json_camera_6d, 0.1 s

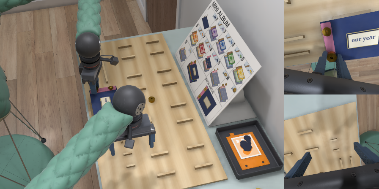R -31 162 1137, 2 69 72, -97 18 -14, 110. L -180 -25 1408, 2 69 72, -17 72 -68, 24. Camera 1065, -2 -69 -72
{"right": {"position": [-0.031, 0.162, 1.137], "rotation": [0.227, 0.703, -0.674, -0.974, 0.178, -0.143], "gripper": 0.110}, "left": {"position": [-0.180, -0.025, 1.408], "rotation": [0.985, 0.113, -0.134, -0.174, 0.716, -0.676], "gripper": 0.024}}

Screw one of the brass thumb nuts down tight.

{"right": {"position": [-0.031, 0.162, 1.137], "rotation": [0.228, 0.703, -0.674, -0.974, 0.178, -0.143], "gripper": 0.110}, "left": {"position": [-0.179, -0.024, 1.408], "rotation": [0.798, 0.426, -0.426, -0.602, 0.587, -0.542], "gripper": 0.000}}
